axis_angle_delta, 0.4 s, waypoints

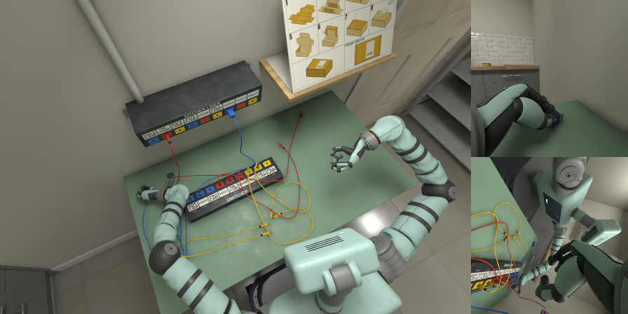R 455 -251 1074, 56 66 -50, -76 65 0, 13, tips 14 21 91, 14 57 92, 5 36 62. L 764 412 835, 75 25 -62, 8 -96 -28, 0, tips 9 -37 103, 17 -37 103, 3 -55 108. Base. Camera 249 180 1806, 43 -18 -88, -43 -90 -3

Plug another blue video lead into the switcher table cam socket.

right position: 0.0 0.0 0.0; gripper: 1.3; thumb: 0.0 0.0 0.0; index: 0.0 0.0 0.0; middle: 0.0 0.0 -0.1
left position: 0.0 0.0 -0.5; rotation: 0.95 0.28 -0.13 0.6; thumb: 0.5 -1.0 -0.3; index: -0.1 0.0 0.0; middle: 0.1 1.3 -0.5
base: 0.0 0.0 0.0
